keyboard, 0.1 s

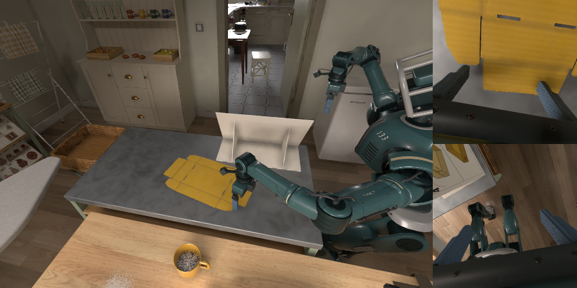R 513 508 891, 0 100 0, 45 0 89, 110. L 82 738 544, -2 100 3, 55 -2 84, 110. Base. Camera 1595, -2 63 77, 100 4 0

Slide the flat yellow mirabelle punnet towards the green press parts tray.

L> d7 r3 w3 i1 q1 j3 x18
